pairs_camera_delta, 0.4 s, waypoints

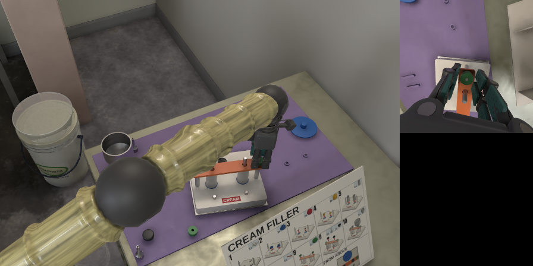R 173 71 1221, 0 64 77, -4 77 -64, 35. Base. Camera 1132, 0 -64 -77

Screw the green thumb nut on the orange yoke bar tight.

position x=+0 y=+0 z=+0 grip=-35 | base forward=+0 left=+0 turn_left=+0.0
